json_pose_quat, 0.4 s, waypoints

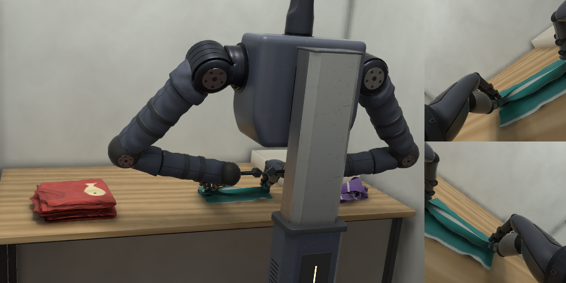R 385 -114 52, 54 9 -84, 84 5 54, 0, tips 15 36 126, 22 49 125, 4 51 126, -13 47 122, -28 49 109. L 379 77 53, 54 -5 -84, -84 1 -54, 0, tips 17 -39 125, 21 -53 126, 4 -53 126, -13 -47 122, -27 -49 109. Base. Camera -1134 630 610, 91 -32 -24, -32 -95 7
{"right": {"position": [0.385, -0.114, 0.052], "rotation": [0.175, 0.651, 0.704, 0.222], "gripper": 0.000, "thumb": [0.015, 0.036, 0.126], "index": [0.022, 0.049, 0.125], "middle": [0.004, 0.051, 0.126], "ring": [-0.013, 0.047, 0.122], "little": [-0.028, 0.049, 0.109]}, "left": {"position": [0.379, 0.077, 0.053], "rotation": [0.183, -0.671, 0.685, -0.218], "gripper": 0.000, "thumb": [0.017, -0.039, 0.125], "index": [0.021, -0.053, 0.126], "middle": [0.004, -0.053, 0.126], "ring": [-0.013, -0.047, 0.122], "little": [-0.027, -0.049, 0.109]}, "base": [0.000, 0.000, 0.000]}

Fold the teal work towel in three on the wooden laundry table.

{"right": {"position": [0.369, -0.113, 0.030], "rotation": [0.176, 0.651, 0.704, 0.224], "thumb": [0.016, 0.056, 0.119], "index": [0.020, 0.041, 0.122], "middle": [0.005, 0.046, 0.123], "ring": [-0.013, 0.046, 0.122]}, "left": {"position": [0.363, 0.078, 0.030], "thumb": [0.016, -0.055, 0.120], "index": [0.021, -0.043, 0.123], "middle": [0.004, -0.048, 0.124], "ring": [-0.013, -0.046, 0.122]}}
